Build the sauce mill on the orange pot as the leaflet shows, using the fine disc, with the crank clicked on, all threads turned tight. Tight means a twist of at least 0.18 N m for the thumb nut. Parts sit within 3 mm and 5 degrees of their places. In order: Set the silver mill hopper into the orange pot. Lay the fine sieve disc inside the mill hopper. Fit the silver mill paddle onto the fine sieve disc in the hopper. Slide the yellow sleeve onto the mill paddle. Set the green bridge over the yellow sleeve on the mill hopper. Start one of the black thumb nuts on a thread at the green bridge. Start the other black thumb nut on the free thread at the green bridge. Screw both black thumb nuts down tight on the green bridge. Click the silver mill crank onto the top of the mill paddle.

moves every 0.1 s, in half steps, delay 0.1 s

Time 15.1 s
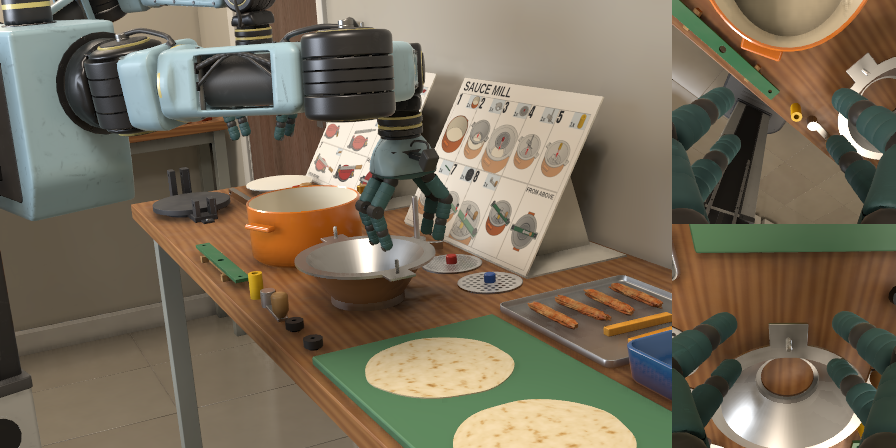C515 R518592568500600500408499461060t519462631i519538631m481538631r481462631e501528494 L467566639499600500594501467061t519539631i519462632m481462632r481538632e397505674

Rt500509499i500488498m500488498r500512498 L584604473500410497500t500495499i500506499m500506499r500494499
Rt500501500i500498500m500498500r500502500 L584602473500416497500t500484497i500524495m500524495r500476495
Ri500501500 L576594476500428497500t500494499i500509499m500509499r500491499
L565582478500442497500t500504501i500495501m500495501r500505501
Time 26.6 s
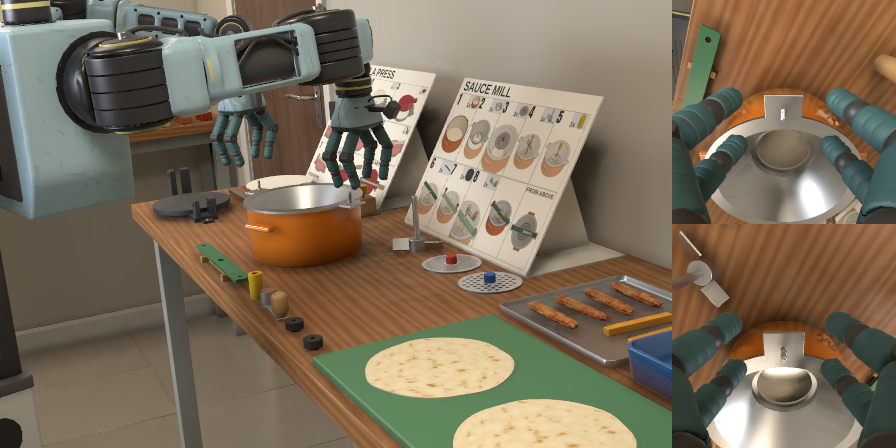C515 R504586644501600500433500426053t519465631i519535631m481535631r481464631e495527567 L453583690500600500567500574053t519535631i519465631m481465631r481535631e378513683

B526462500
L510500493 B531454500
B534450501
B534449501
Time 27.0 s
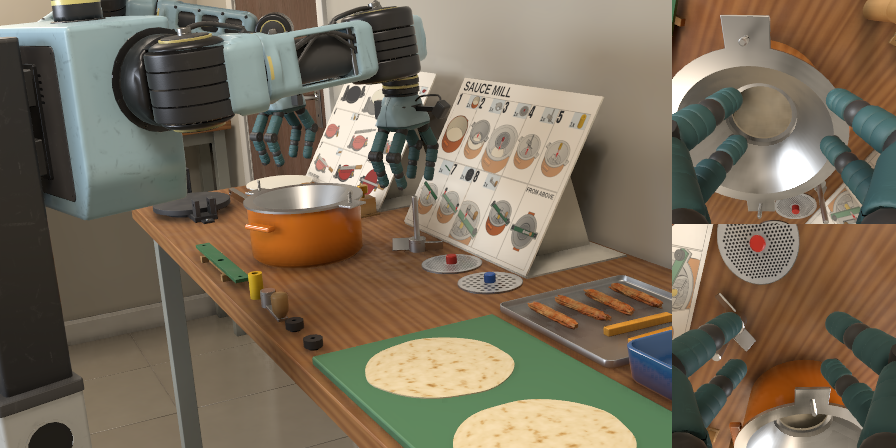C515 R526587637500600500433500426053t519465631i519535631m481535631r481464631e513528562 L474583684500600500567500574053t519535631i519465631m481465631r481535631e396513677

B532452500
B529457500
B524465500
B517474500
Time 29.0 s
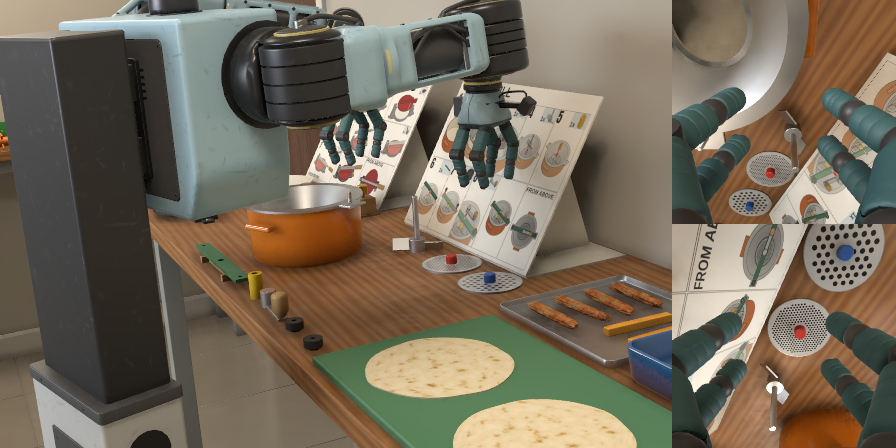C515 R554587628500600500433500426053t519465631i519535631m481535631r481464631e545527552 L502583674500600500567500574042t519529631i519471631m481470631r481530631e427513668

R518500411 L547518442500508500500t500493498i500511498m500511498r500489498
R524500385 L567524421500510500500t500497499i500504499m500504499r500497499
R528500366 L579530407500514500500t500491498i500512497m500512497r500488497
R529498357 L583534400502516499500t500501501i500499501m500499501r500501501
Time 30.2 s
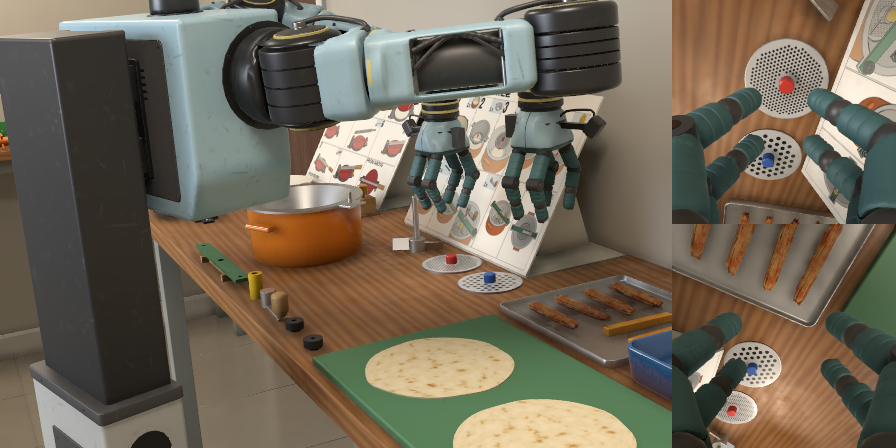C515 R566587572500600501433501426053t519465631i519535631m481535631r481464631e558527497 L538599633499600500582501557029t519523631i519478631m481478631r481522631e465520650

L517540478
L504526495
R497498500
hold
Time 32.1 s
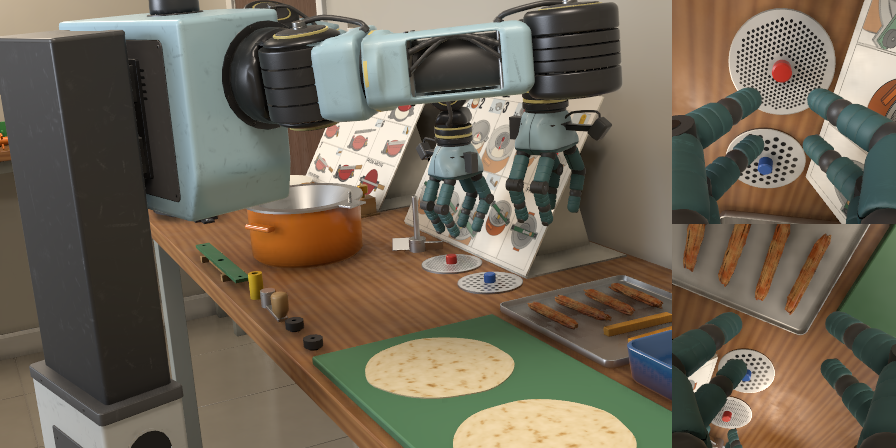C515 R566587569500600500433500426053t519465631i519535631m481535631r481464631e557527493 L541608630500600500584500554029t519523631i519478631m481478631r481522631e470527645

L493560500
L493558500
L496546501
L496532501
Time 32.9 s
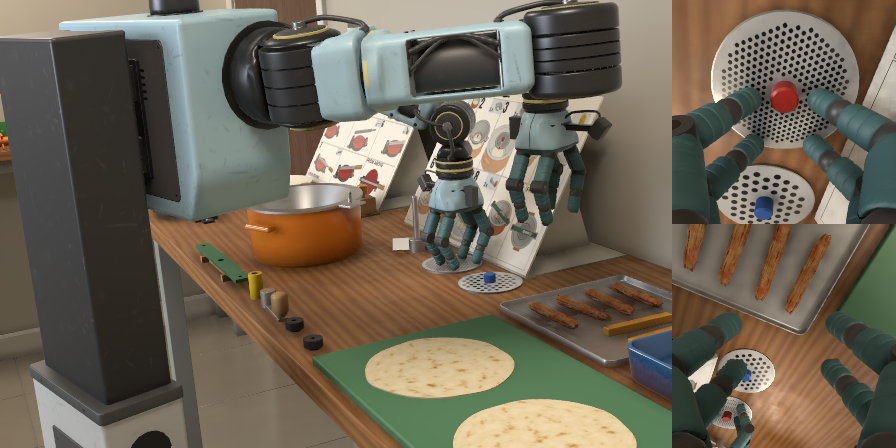C515 R566587569500600500433500426053t519465631i519535631m481535631r481464631e557527493 L541620630499600500585501553029t519523631i519478631m481478631r481522631e472535643

hold
Lt500495500i500505500m500504500r500495500
Lt500496500i500505500m500504500r500495500
Lt500496500i500505500m500504500r500495500
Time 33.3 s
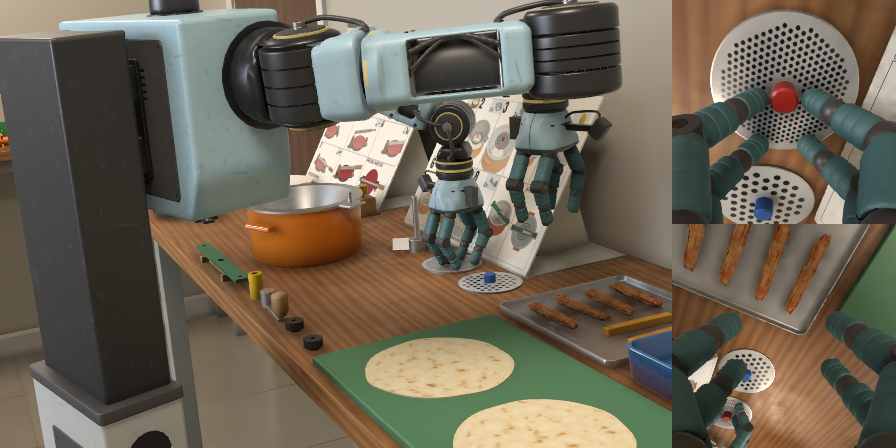C515 R566587569500600500433500426053t519465631i519535631m481535631r481464631e557527493 L541621630499600500585501553019t519518631i519483631m481482631r481517631e472535643

Lt500496500i500505500m500504500r500495500
Lt500501500i500500499m500504500r500495500
Lt500501500m500504501r500495500
Lm500504501r500495500
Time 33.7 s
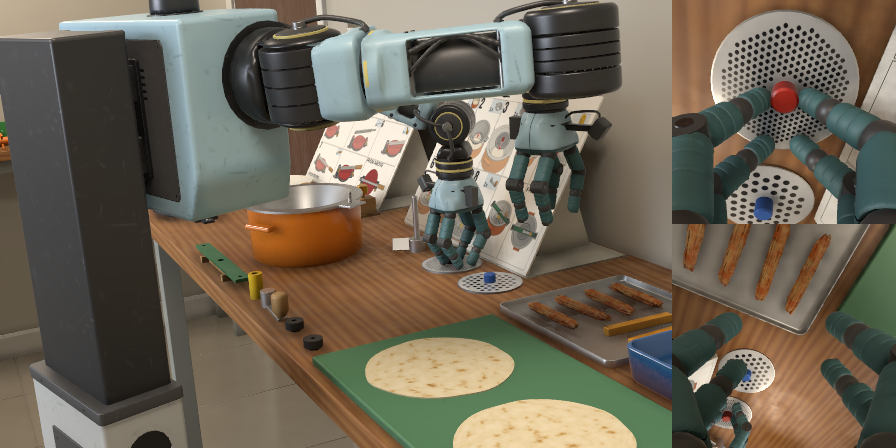C515 R566587569500600500433500426053t519465631i519535631m481535631r481464631e557527493 L541620630499600500585501553016t519517631i519484631m481486631r481511631e472535643

Lm500505500r500495500
Li500499501m500506500r500495500
Lm500506500
Lt500498500i500502500m500503499r500497499
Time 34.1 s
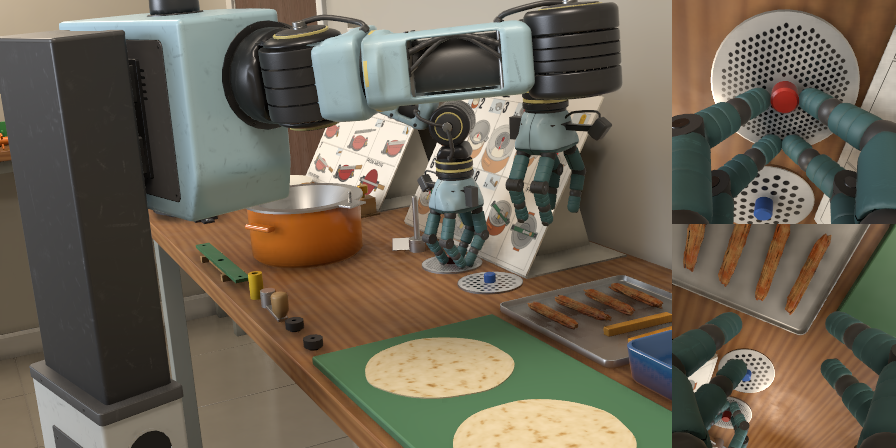C515 R566587569500600500433500425053t519465631i519535631m481535631r481464631e557527493 L541621630499600500585501553017t519517631i519484631m481492632r481506631e472535643

Lt500494498i500508497m500507496r500492496
Lt500491496i500513495m500512493r500487493
Lt500491496i500513495m500513493r500486493
Lt500492497
hold
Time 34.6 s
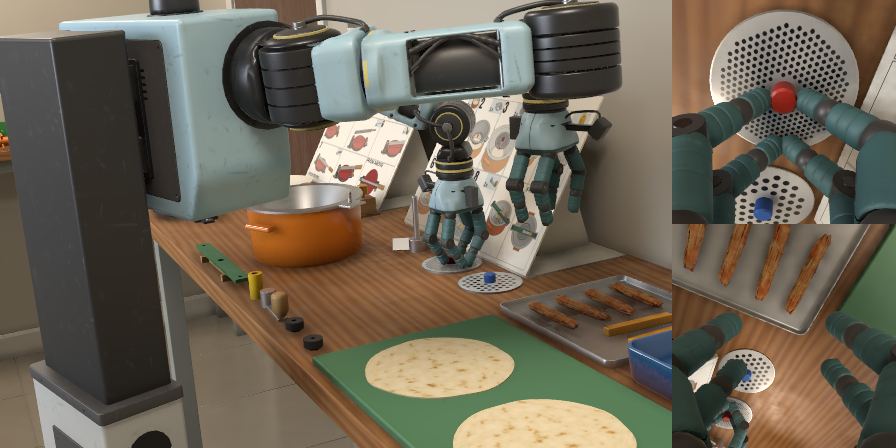C515 R566587569500600500433500426053t519465631i519535631m481535631r481464631e557527493 L541621630499600500585501553013t519514630i519485631m481493631r481505631e472535643

hold
L496488501
L496474501
L497448500
L497422500
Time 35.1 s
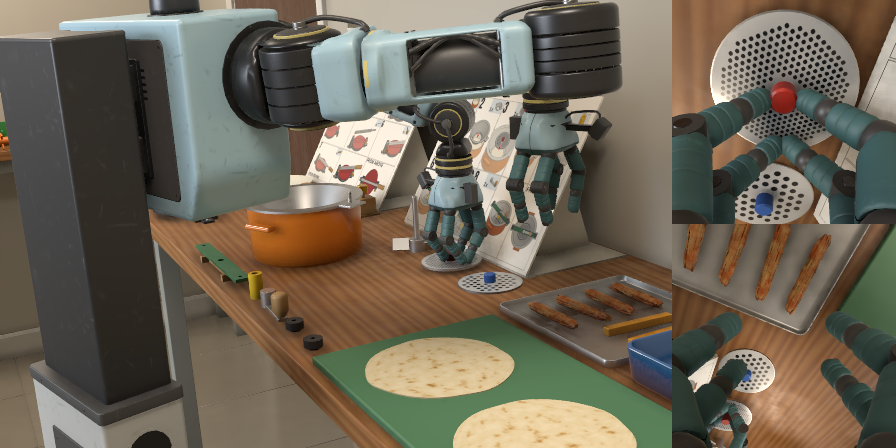C515 R566587569500600500433500426053t519465631i519535631m481535631r481464631e557527493 L541618630499600500585501553013t519514630i519485631m481493631r481505631e471534643

L497396500
L494378502
L486368505
L472370512
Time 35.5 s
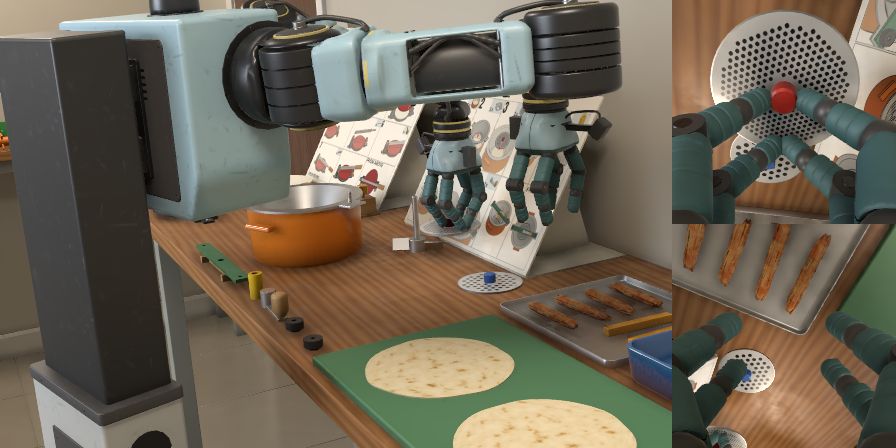C515 R566587569500600500433500426053t519465631i519535631m481535631r481464631e557527493 L541602630500600500585500553013t519514630i519485631m481493631r481504631e469526646

L446386528
L419412545e425442553
L396446557e405454562
L381474564
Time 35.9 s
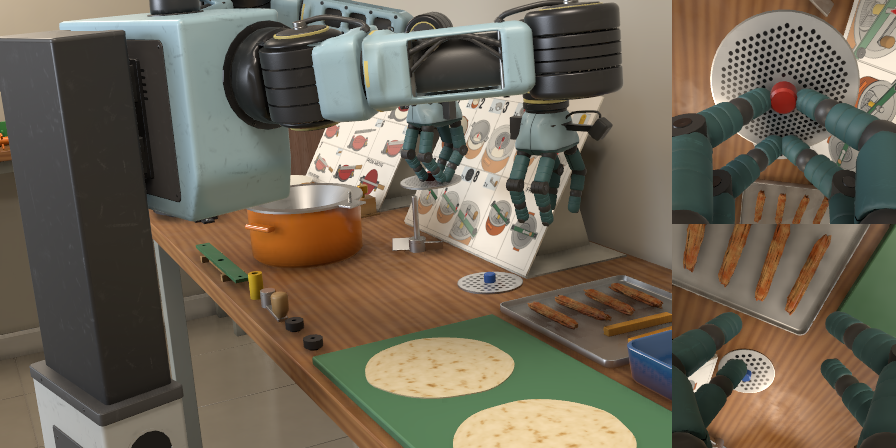C515 R566587569500600500433500425053t519465631i519535631m481535631r481464631e557527493 L533585635500600500585500553013t519514630i519485631m481493631r481504631e461515652

L375492566
L374500567
L374504567
L375506566
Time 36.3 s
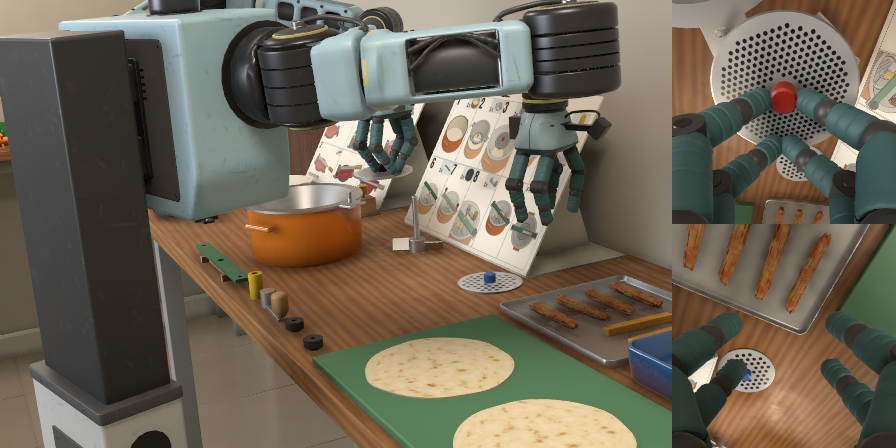C515 R566587569500600500433500425053t519465631i519535631m481535631r481464631e557527493 L513583646501600500585500553013t519514630i519485631m481493631r481504631e443511662

L374506567
L375508566e376516519
L380524563e380524511
L390544556e396532505
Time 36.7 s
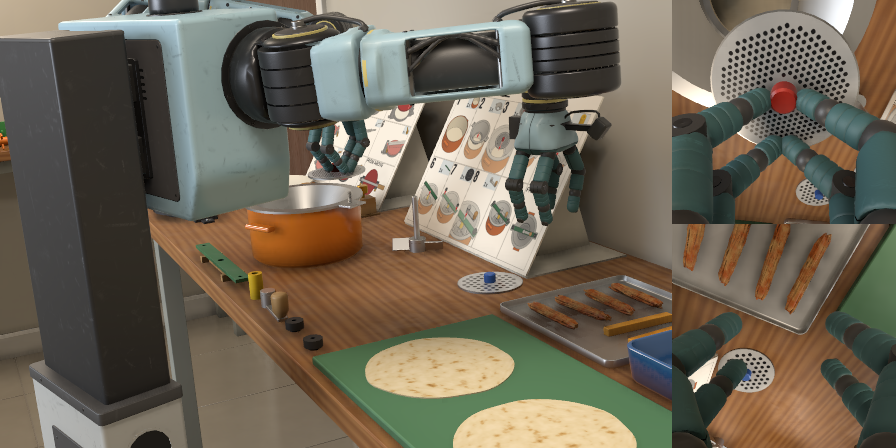C515 R566587570500600500433500425053t519465631i519535631m481535631r481464631e557527493 L491584658500600500585500553013t519514630i519485631m481493631r481504631e416513669

R499500498 L417566542
L445578526
L472570512e483536504
L488552504e501530504
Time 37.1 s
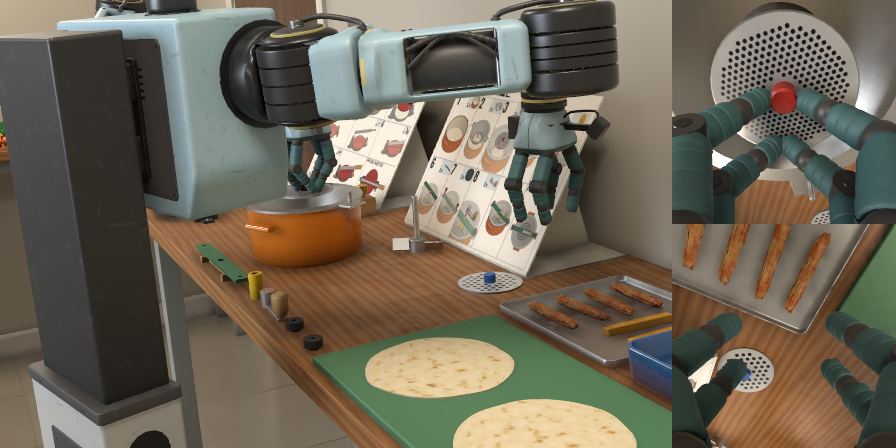C515 R566587570500600500433500425053t519465631i519535631m481535631r481464631e557527493 L481594664500600499585500553013t519514630i519485631m481493631r481504631e407518669

L494530499
hold
hold
hold
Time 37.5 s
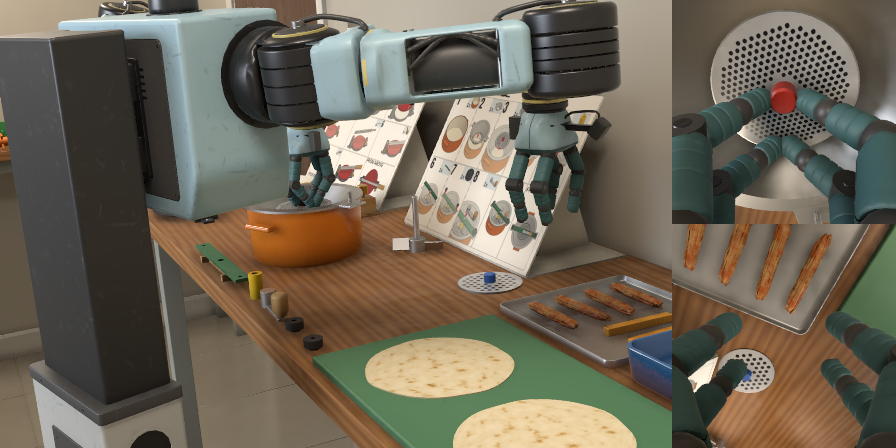C515 R566587570500600500433500426053t519465631i519535631m481535631r481464631e557527493 L480599664499600500585501553013t519514630i519485631m481493631r481504631e407522669

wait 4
L500498497
L502498496
hold
hold
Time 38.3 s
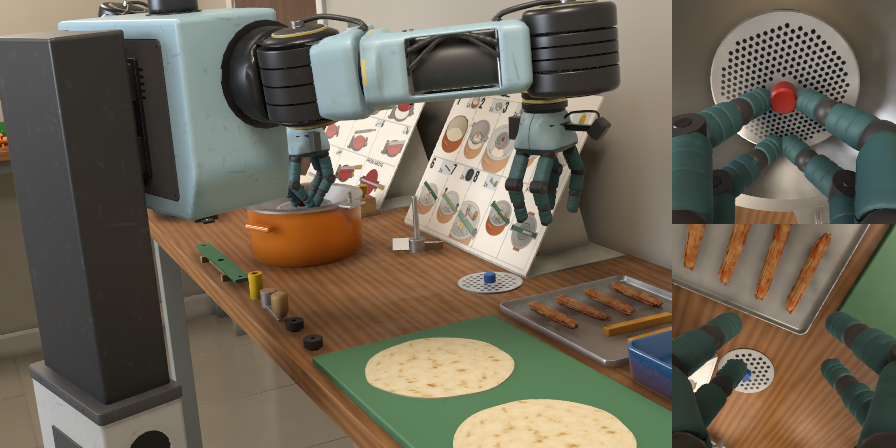C515 R566587570500600500433500425053t519465631i519535631m481535631r481464631e557527493 L480600664499600500585501553013t519514630i519485631m481493631r481504631e407522669

L499498498
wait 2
L499506498
L499516498502500499500t500493498i500513495
L497534500
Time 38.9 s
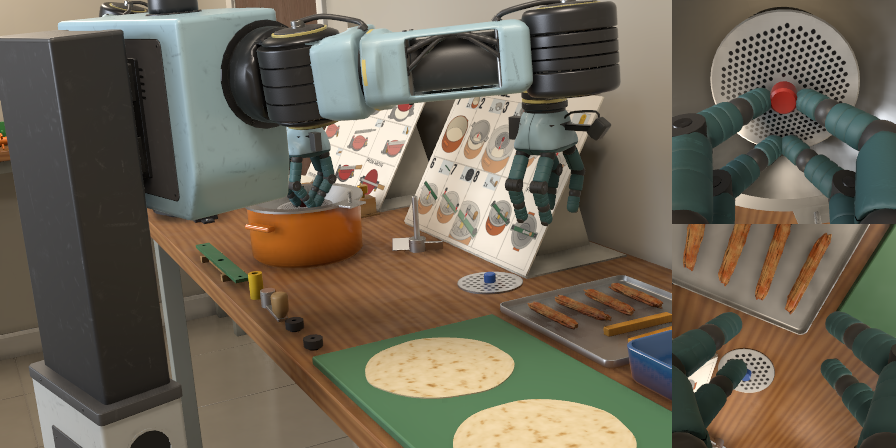C515 R566587570500600500433500426053t519465631i519535631m481535631r481464631e557527493 L480600664499600500585501553013t519514630i519485631m481493631r481504631e408522670

L497546500
L496548498
L499540498
L499530498
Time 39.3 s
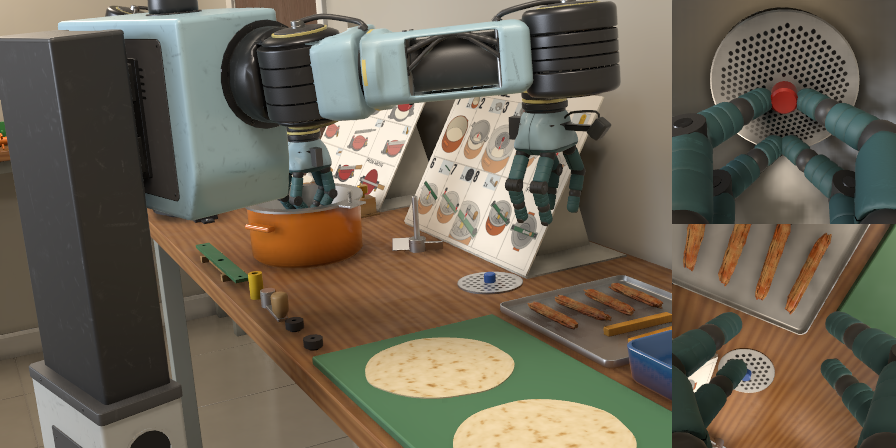C515 R566587570500600500433500426053t519465631i519535631m481535631r481464631e557527493 L480607664500600500585500553013t519514630i519486630m481493631r481504631e409524670

L499522498
L497514500
Lt500495499i500510497m500509496r500490496
Lt500498500i500503499m500503499r500497499
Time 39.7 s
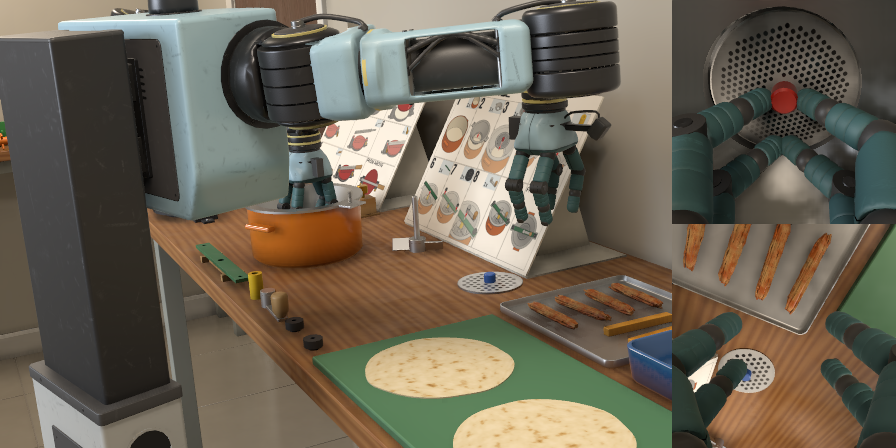C515 R566587570500600500433500425053t519465631i519535631m481535631r481464631e557527493 L480611664500600500585500553013t519514631i519486630m481493631r481505631e410525670

Lt500501500i500499500m500499500r500501500
Lt500503500i500497500m500497500r500503500
Lt500505500i500495500m500495500r500505500
Lt500508500i500492500m500488500r500514500
Lt500504500i500496500r500513500
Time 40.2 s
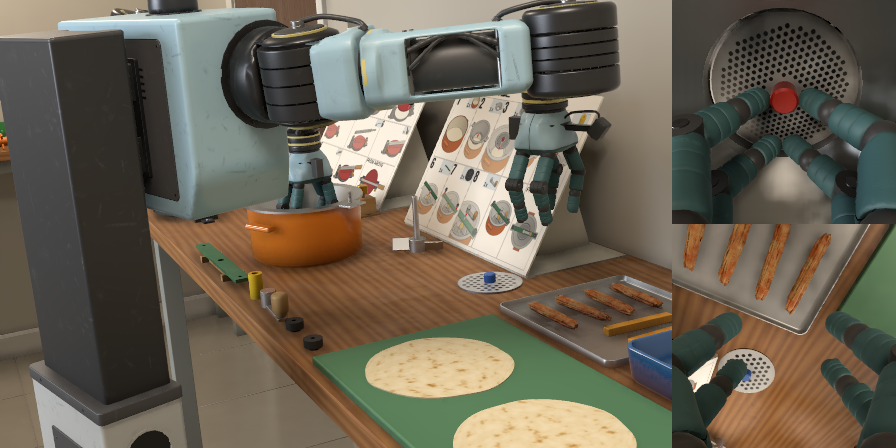C515 R566587570500600500433500426053t519465631i519535631m481535631r481464631e557527493 L480611664500600500585500553019t519518631i519483631m481490631r481508631e410525670

Lt500501500i500499500r500512500
hold
Lt500499500r500502500
Lm500499500
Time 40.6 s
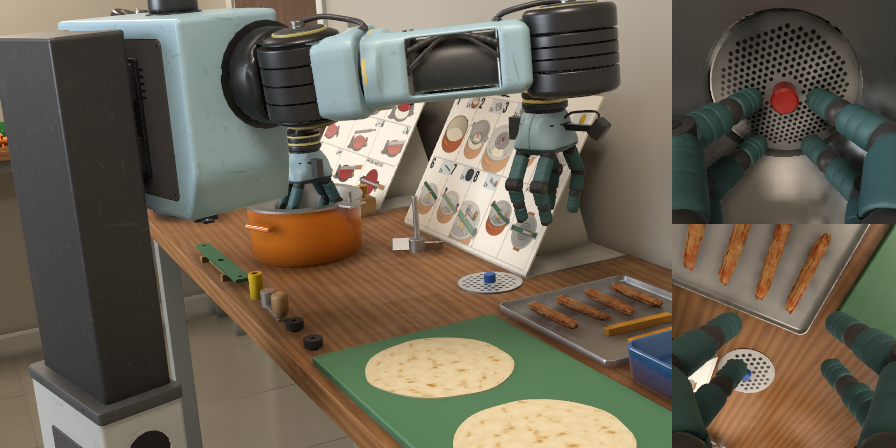C515 R566587570500600500433500425053t519465631i519535631m481535631r481464631e557527493 L480611664500600500585500553027t519522631i519479631m481480631r481521631e410525670

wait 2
L498488497
L498472497t500499500m500501500r500499500
L500444497t500496499i500506499m500506498r500493498
L505418497t500499500i500500501m500501500r500499500
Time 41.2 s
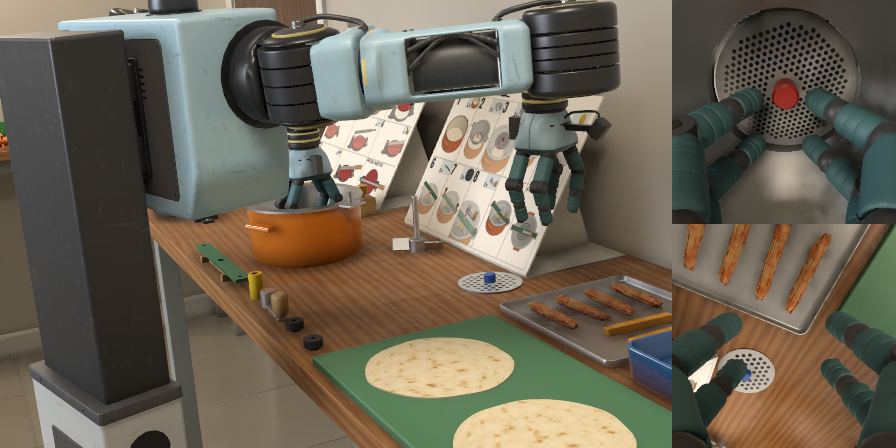C515 R566587570500600500433500426053t519465631i519535631m481535631r481464631e557527493 L480609664500600500585500553025t519521631i519479631m481480631r481521631e410525670

L523396494t500497499i500505499m500505499r500495499e505466497
L546388489t500500501i500499501m500499501r500501501e532454497
L581406482
L609432477
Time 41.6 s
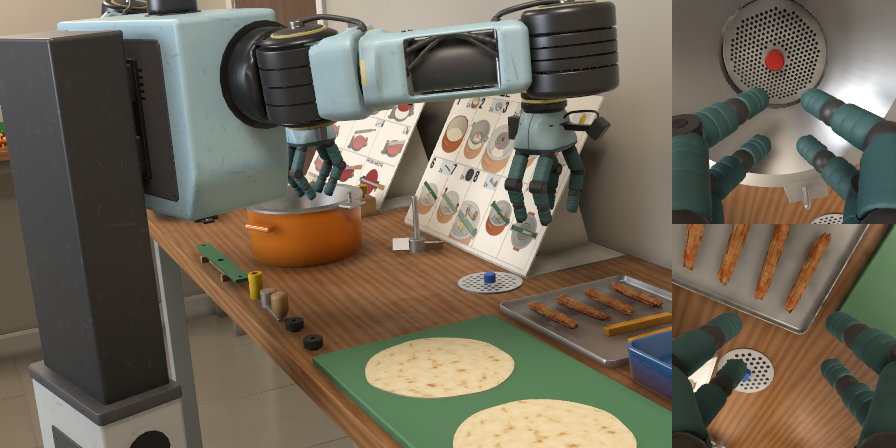C515 R566587570500600500433500426053t519465631i519535631m481535631r481464631e557527493 L485593663500600500585500553020t519519631i519482631m481482631r481518631e409520669

L630462472i500499500
L639484471499500498500
L643496470
L640502470
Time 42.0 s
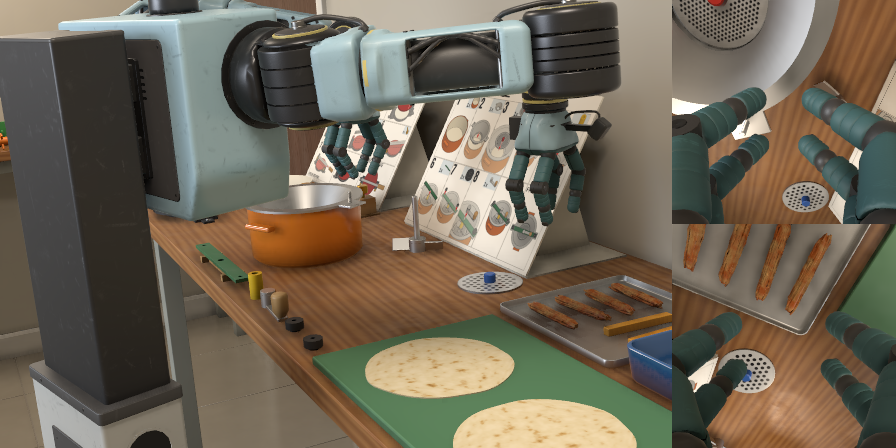C515 R566587570500600500433500426053t519465631i519535631m481535631r481464631e557527493 L505586659499600500585501553022t519519632i519481631m481481631r481519631e428515668

L627512472
L606526477
L570534485
L536536492
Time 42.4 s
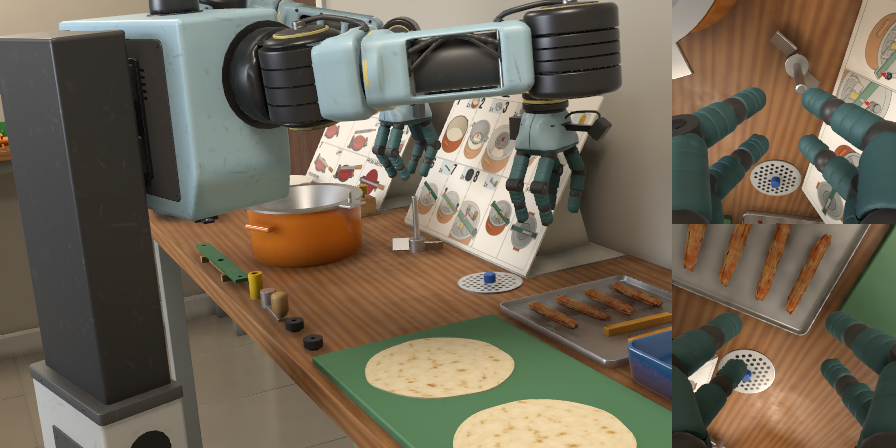C515 R566587569500600500433500426053t519465631i519535631m481535631r481464631e557527493 L527589654499600499585501553022t519519632i519481631m481481631r481519631e452519660

L512526499
hold
hold
L497502500
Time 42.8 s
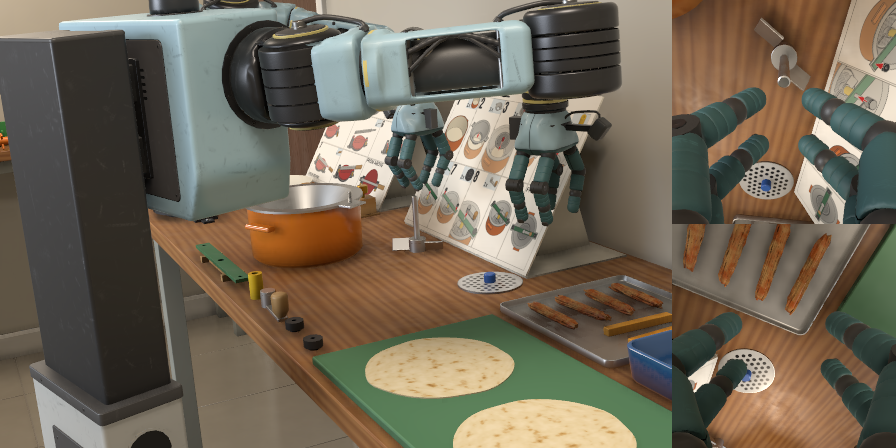C515 R566587569500600500433500425053t519465631i519535631m481535631r481464631e557527493 L529592654500600500585500553022t519519632i519481631m481481631r481519631e454520659

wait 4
L496498501
hold
L496498501
hold
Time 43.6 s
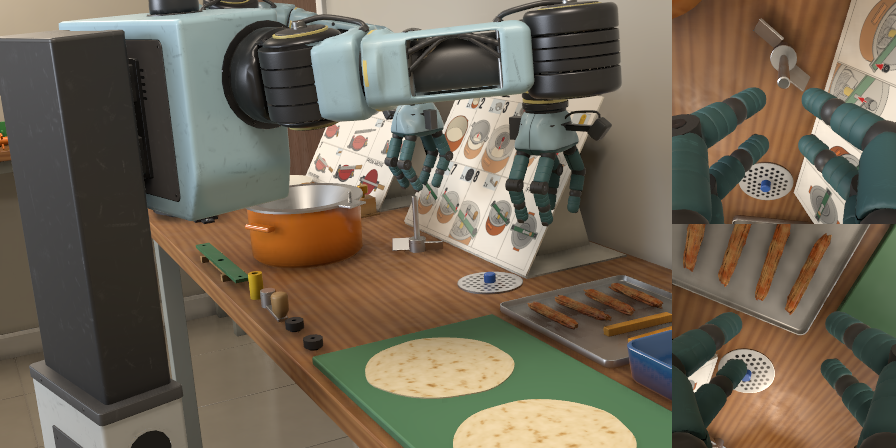C515 R566587569500600500433500426053t519465631i519535631m481535631r481464631e557527493 L529593654500600500585500553022t519519632i519481631m481481631r481519631e454521659

hold
L496508501
L496520501
L496538501
L496552501
L497558500
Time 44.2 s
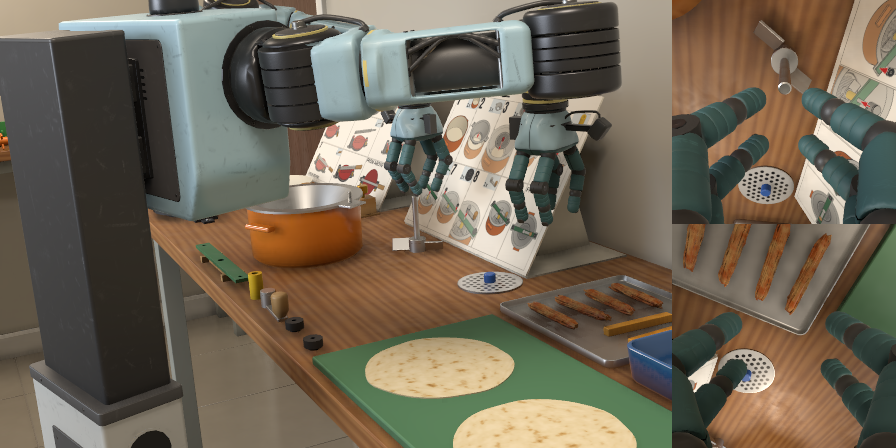C515 R566587569500600500433500426053t519465631i519535631m481535631r481464631e557527493 L529595655500600500585500553022t519519632i519481631m481481631r481519631e454522659

L497554500
L497542500
L497530500
L497518500
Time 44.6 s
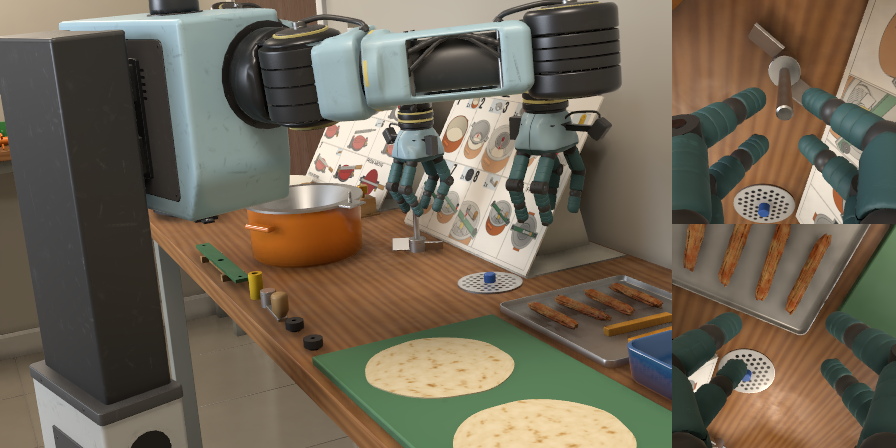C515 R566587569500600500433500425053t519465631i519535631m481535631r481464631e557527493 L529604655500600500585500553022t519519632i519481631m481481631r481519631e455526659

hold
hold
Lt500494500i500506500m500505500r500494500
hold
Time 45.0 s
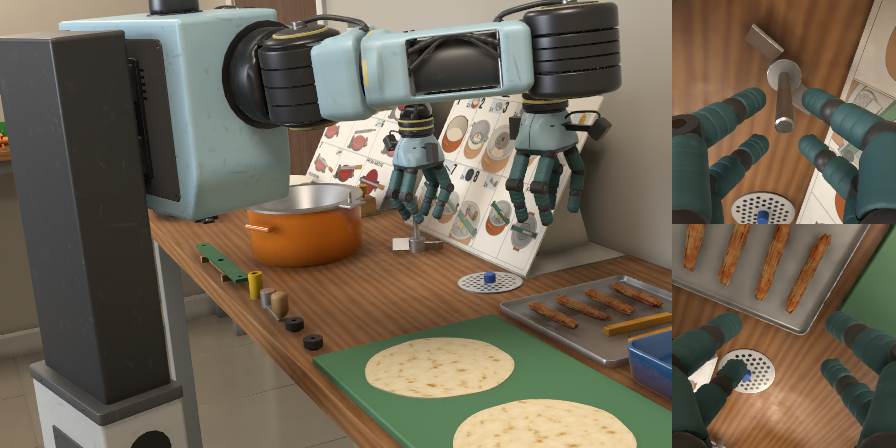C515 R566587569500600500433500426053t519465631i519535631m481535631r481464631e557527493 L529607655500600500585500553022t519519632i519481631m481481631r481519631e455527659

Lt500494500i500506500m500505500r500494500
Lt500494500i500506500m500505500r500494500
Lt500494500i500506500m500505500r500494500
Lt500498500i500503500m500505500r500494500
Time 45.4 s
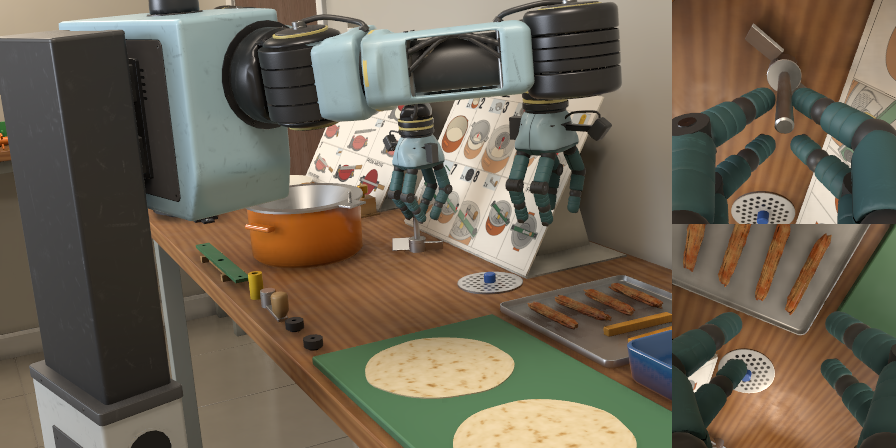C515 R566587569500600500433500426053t519465631i519535631m481535631r481464631e557527493 L529607655500600500585500553008t519512632i519487631m481487631r481512631e455527659

Lt500499499i500500499m500505500r500494500
Lm500505500
Lt500495498i500506498m500503499r500497499
Lt500492497i500512496m500507496r500493496
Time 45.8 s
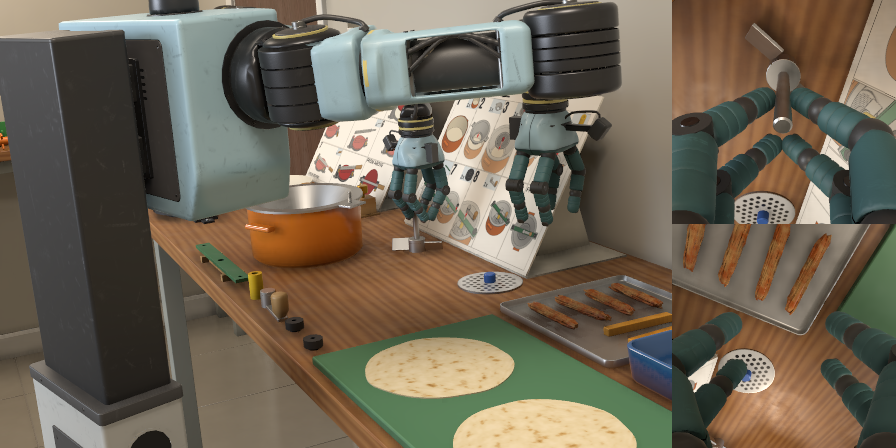C515 R566587569500600500433500425053t519465631i519535631m481535631r481464631e557527493 L529607655500600500585500553008t519511632i519487632m481492632r481506632e455527659

Lt500489496i500516494m500511494r500488493
Li500516494m500512494
Li500516493r500489494
hold
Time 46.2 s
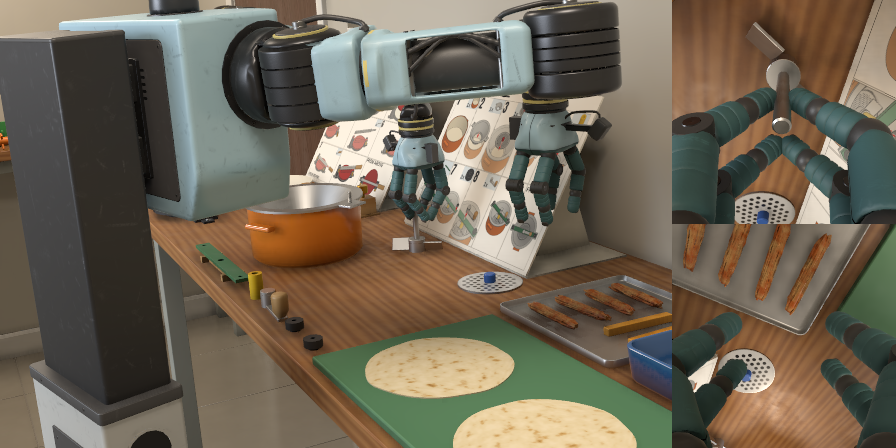C515 R566587569500600500433500425053t519465631i519535631m481535631r481464631e557527493 L529607655500600500585500553004t519509632i519489632m481493631r481505630e455527659

hold
L497488500
L497476500
L497450500500504500500e497474500
L496426501500508500500e494458499
L493400500500514500500e488450501
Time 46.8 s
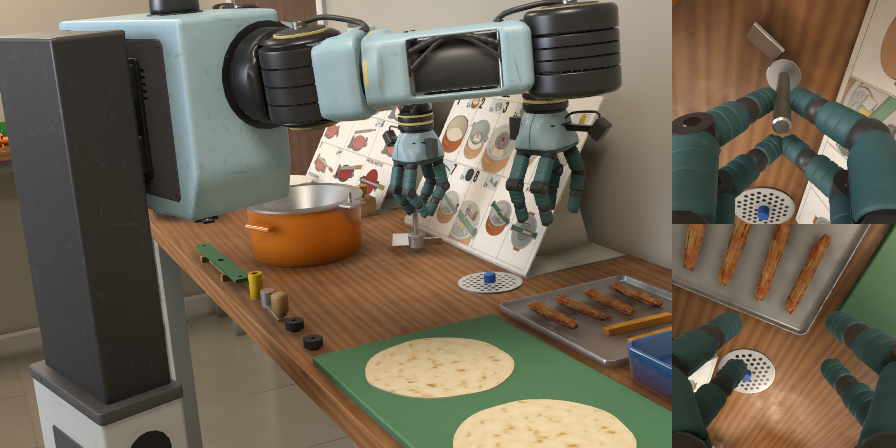C515 R566587569500600500433500426053t519465631i519535631m481535631r481464631e557527493 L529604655500600500585500553004t519509632i519489632m481493631r481505630e455526659

L486382500501520502500
L465380503500526500500
L440388508500532500500
L409414513500536500500
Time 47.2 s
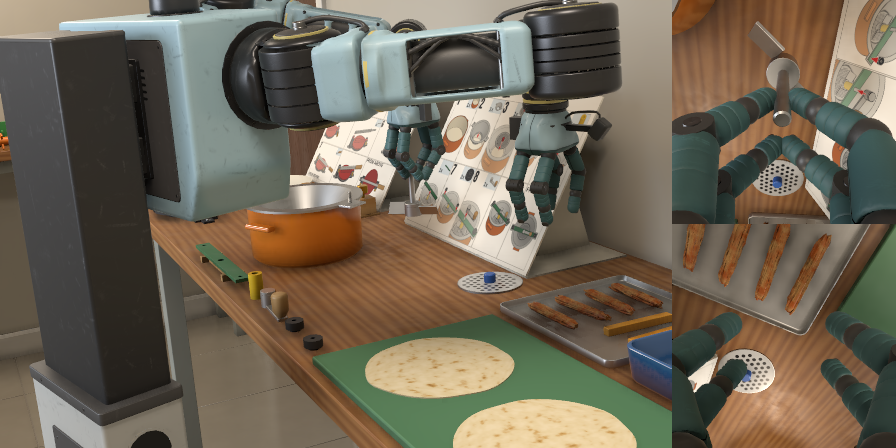C515 R566587569500600500433500426053t519465631i519535631m481535631r481464631e557527493 L527587655500600500590500544004t519509632i519489632m481493631r481505630e451517660

L385440517501536502500
L372464519500534503500
L365480520500534503500
L363490521498532501500
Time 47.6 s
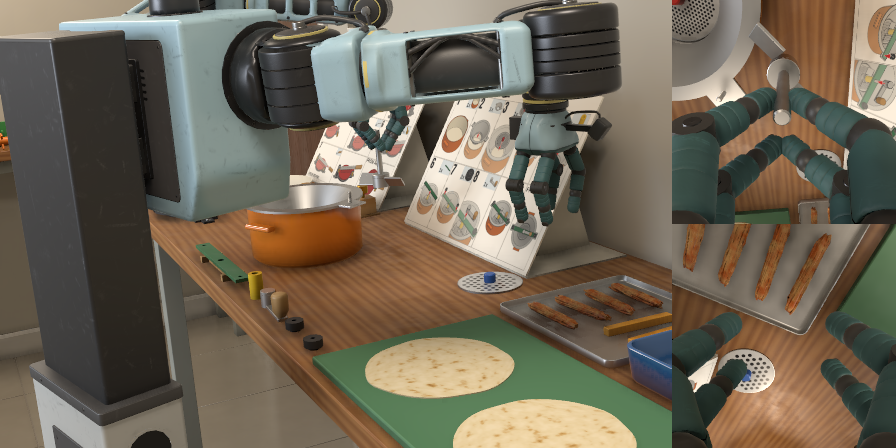C515 R566587569500600500433500425053t519465631i519535631m481535631r481464631e557527493 L511575658501600501596499526004t519509632i519489632m481493631r481505630e434512666

L362496519498532501500
L369512519500530503500
L379534517500530503500
L410558512500526503500
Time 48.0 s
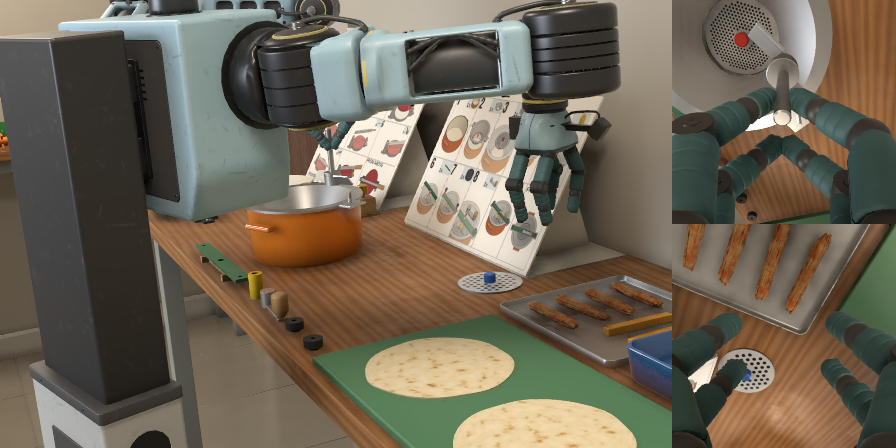C515 R566587570500600500433500425053t519465631i519535631m481535631r481464631e557527493 L489574661501600500600499509004t519509632i519489632m481493631r481505630e412515669

L441574507500522503500e452532497
L471566504e480518499
L487550499e496508501
L496528498
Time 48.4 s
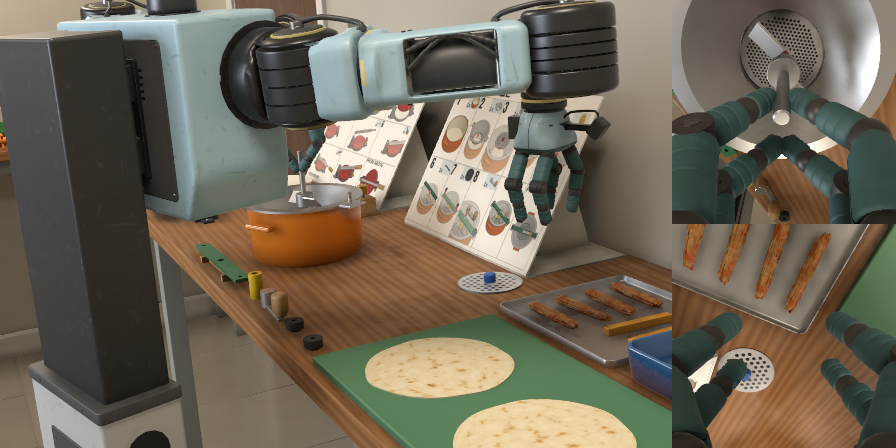C515 R566587570500600500433500425053t519465631i519535631m481535631r481464631e557527493 L478584663500600500600500496004t519509632i519489632m481493631r481505630e402521668

L498512497
hold
hold
hold
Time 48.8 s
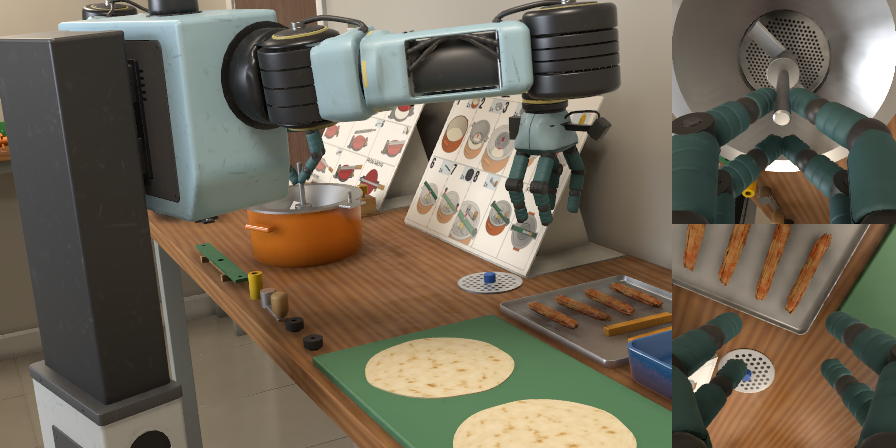C515 R566587570500600500433500426053t519465631i519535631m481535631r481464631e557527493 L477588663500600500600500495004t519509632i519489632m481493631r481505630e402521668

hold
hold
hold
L500498497
